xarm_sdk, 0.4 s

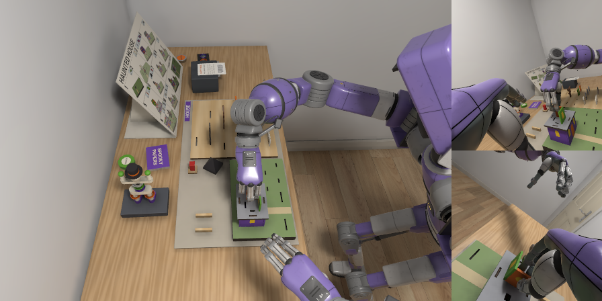R 575 27 135, 1 7 -100, -6 100 7, 11, tips 15 34 124, 23 60 126, 7 60 125, -10 41 62. L 498 248 230, 12 -56 -82, -70 53 -47, 96, tips 15 12 123, 21 -106 124, 4 -106 125, -13 -107 122. Base. Camera 629 485 887, 2 -62 -78, -100 -4 0
right.set_servo_cartesian([575.4, 27.3, 134.9, 175.8, 0.7, -176.8])
right.set_gripper_position(96)
right.move_thumb(14.5, 34.0, 124.4)
right.move_index(23.5, 59.7, 125.5)
right.move_middle(6.6, 59.9, 125.4)
right.move_ring(-9.8, 40.6, 61.7)
left.set_servo_cartesian([497.9, 248.1, 230.3, -149.9, -19.4, -138.0])
left.set_gripper_position(850)
left.move_thumb(15.1, 12.0, 123.1)
left.move_index(21.1, -105.7, 124.2)
left.move_middle(4.0, -106.2, 125.3)
left.move_ring(-12.5, -106.9, 121.6)
base.move(0.0, 0.0, 0.0)

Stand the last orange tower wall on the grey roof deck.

right.set_servo_cartesian([579.9, -9.4, 157.5, 175.7, 0.7, -182.6])
right.set_gripper_position(111)
right.move_thumb(14.6, 33.7, 124.5)
right.move_index(23.5, 60.9, 125.5)
right.move_middle(6.6, 61.1, 125.4)
right.move_ring(-9.8, 39.9, 65.2)
base.move(0.3, -0.1, 0.0)
